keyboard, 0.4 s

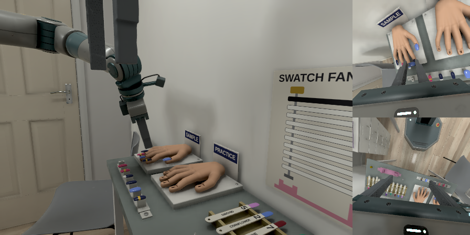R -96 -34 303, 0 100 0, -55 0 84, 128. L -96 188 651, 15 91 40, 28 35 -90, 28. Camera 288, 0 17 99, 100 0 0

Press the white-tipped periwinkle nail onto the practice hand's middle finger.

L> a28 f7 w2 i4 q15 l5 x3
